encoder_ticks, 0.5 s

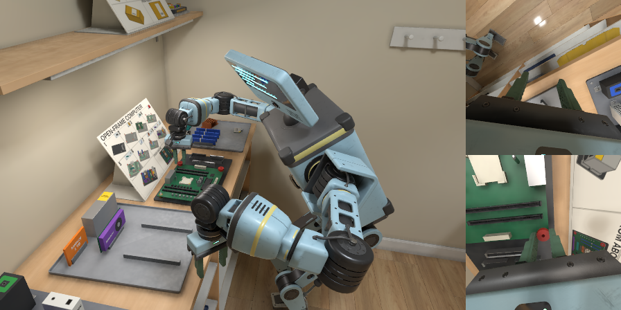R joints 123 45 -85 96 -90 95 153, 550 -247 48, 0 0 -100, 98 -21 0, 24. L joints 143 74 -97 109 -81 99 -27, 459 411 112, 1 0 -100, 89 46 1, 58. Torso joints 316. Base. Camera 492 1002 786, -12 -86 -50, -99 13 2
3444,2561,1082,3143,1026,3128,3793,24,3671,2887,943,3289,1124,3175,1743,58,316,0,0,2048

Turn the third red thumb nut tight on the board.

3443,2561,1082,3144,1026,3128,3798,39,3671,2887,943,3289,1124,3175,1743,58,316,0,0,2048
